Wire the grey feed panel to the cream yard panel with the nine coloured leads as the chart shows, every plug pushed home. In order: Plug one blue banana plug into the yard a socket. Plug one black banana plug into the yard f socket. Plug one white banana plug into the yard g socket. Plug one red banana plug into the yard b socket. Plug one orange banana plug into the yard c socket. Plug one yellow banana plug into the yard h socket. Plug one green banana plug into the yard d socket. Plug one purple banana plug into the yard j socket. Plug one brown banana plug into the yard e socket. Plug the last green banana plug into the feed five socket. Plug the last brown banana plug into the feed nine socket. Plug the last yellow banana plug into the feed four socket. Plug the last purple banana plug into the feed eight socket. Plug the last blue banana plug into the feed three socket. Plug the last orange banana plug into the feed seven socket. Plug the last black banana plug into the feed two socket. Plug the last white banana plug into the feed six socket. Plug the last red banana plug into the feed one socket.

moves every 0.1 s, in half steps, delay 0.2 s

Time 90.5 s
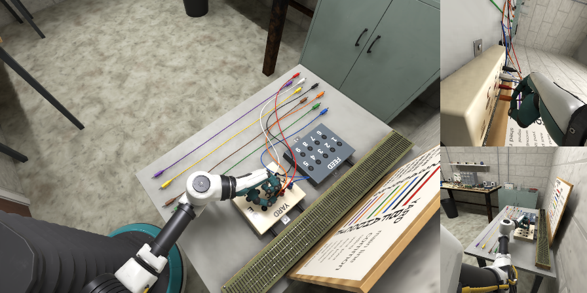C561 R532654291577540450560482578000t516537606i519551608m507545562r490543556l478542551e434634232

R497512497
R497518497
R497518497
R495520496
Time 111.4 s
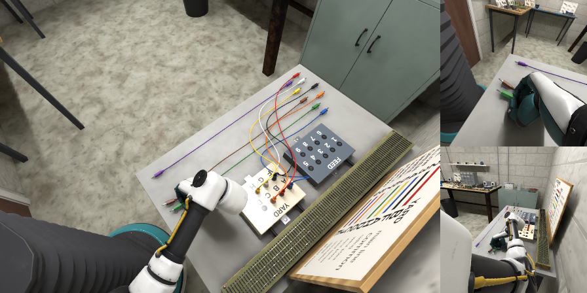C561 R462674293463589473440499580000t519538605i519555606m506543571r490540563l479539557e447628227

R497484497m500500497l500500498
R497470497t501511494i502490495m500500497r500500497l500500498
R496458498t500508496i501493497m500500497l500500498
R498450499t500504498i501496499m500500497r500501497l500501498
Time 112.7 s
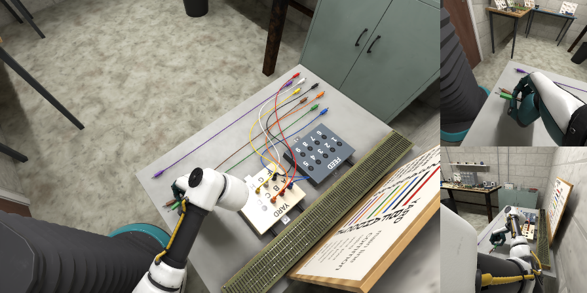C561 R462665292464589472440501580000t517538606i519554607m506545563r490542556l478541551e450626223

R544456494504530450500
R554458495504532443500t501506497i501494497r500501500
R559464494503532441500t501508496i501493496
R560472497503532441500t501509495i501492495
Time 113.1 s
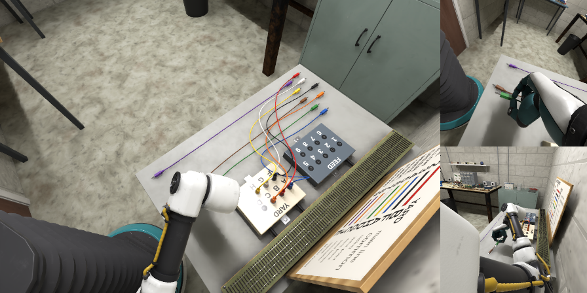C561 R469658292486597478456514589000t517538606i519554608m506545563r490542556l478541551e452625213

R562476498503532441500t502510495i502491495
R564478497503532441500t502511494i502490494
R564480497503534441500t502512493i503489493
R565482495503534441500i502489493
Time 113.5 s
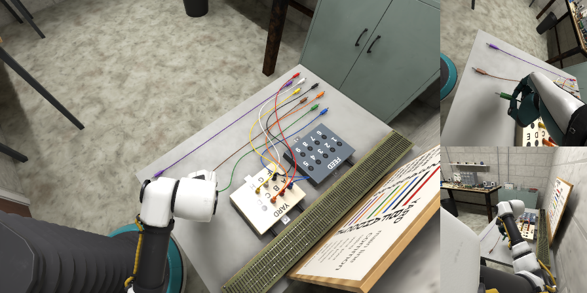C561 R483653291520596480485523596000t517538606i519553607m506545563r490543556l478541551e446628212

R565486495501534440500
R565488495501532440500
R565492495501532440500
R566494493501534440500
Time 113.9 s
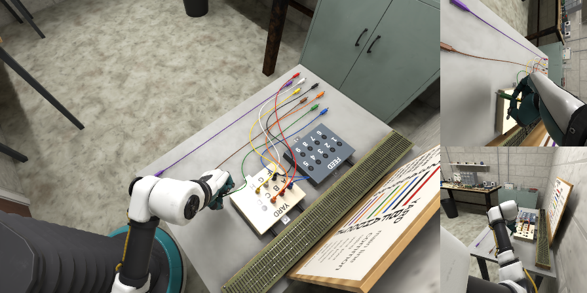C561 R498649290550583475516520597000t518538606i519553607m506545563r490543556l478541551e434635218

R566496493501534440500
R566498493501534440500
R563502494501532440500
R557506494501528446500
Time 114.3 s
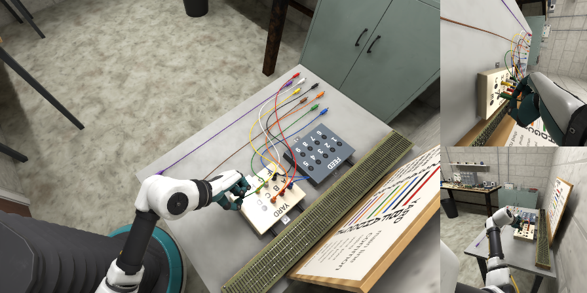C561 R512647288571560462543506590000t518538606i519553607m506545563r490543556l478541551e427637222

R547510496500522454500
R537512494501516468500
R526514494501512477500t501509496i501492496r500500499
R513514495t501505498i501495498m500500499l500501499
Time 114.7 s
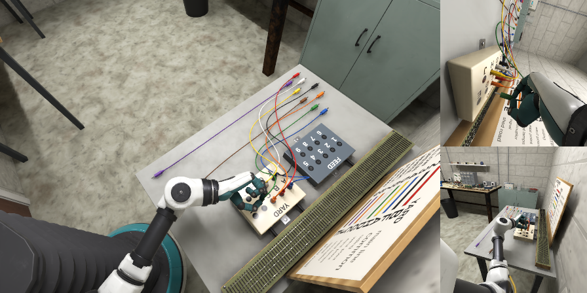C561 R523647286578535448558488581000t518538606i519553607m506545563r490543556l478541551e429636226

R503514497
R498508499t501506497
R498504499
R498502499
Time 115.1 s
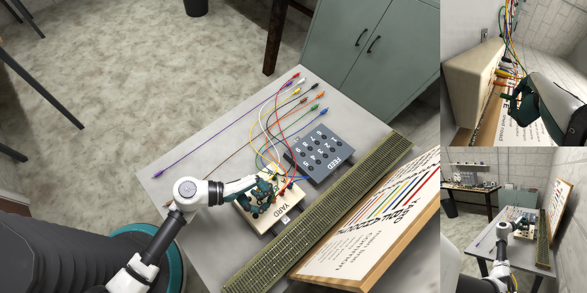C561 R526650285579529446560483578000t517538607i519553608m506545562r490543556l478542550e430636227

R498502499
hold
hold
hold
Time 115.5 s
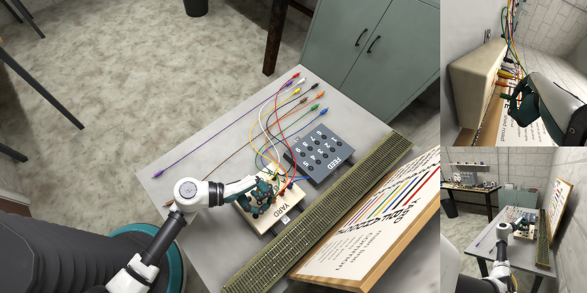C561 R526651285579529446560483578000t517538607i519553608m506545562r490543555l478542550e430636227

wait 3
R493496501
R491498501
R489498500
R489500500
Rt501507496i501494496m500500501
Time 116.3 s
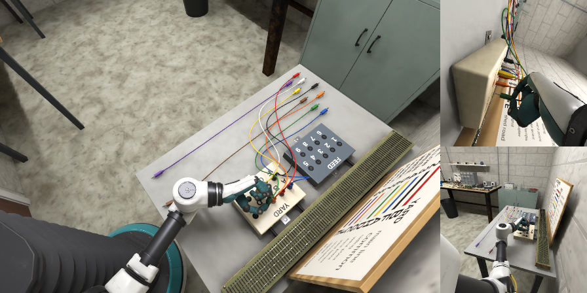C561 R525651285579529446560483578000t517538607i519553608m506545562r490543555l478542550e429636227

R496500500t501506497i501494497
R497502501t501508496i501493496
R497506501t501509495i501492495
R497508501t502510495i502491495
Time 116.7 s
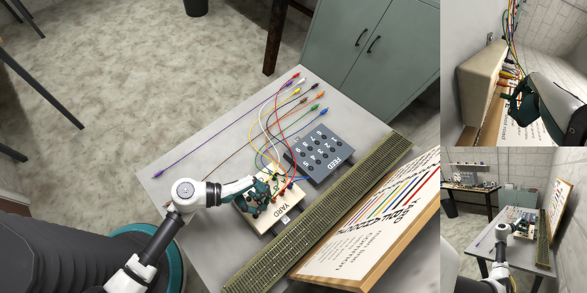C561 R524652285579529446560483578000t517538606i519553608m506545563r490543555l478542550e429636227

R498506499t502511494i502490494
R500504500498498506500t502512493i503489493
R504502502495498511500t502513493i502488493
R504502502495498511500
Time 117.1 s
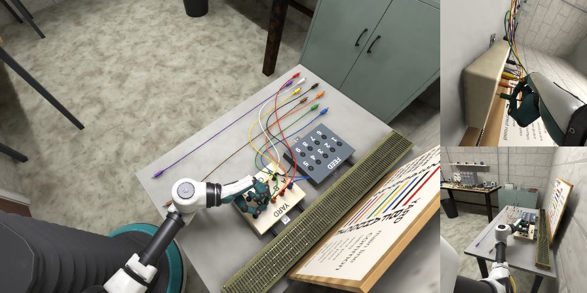C561 R525653285578530446560484578000t517538606i519553608m506545563r490543555l478542550e429636227

hold
hold
R498500499
hold
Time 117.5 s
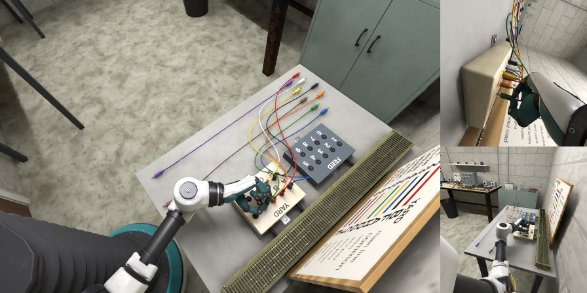C561 R525653286577533446560488579000t517538606i519553608m506545563r490543555l478542550e429636227

hold
R498506499
R498510499
R496516498
R496520498
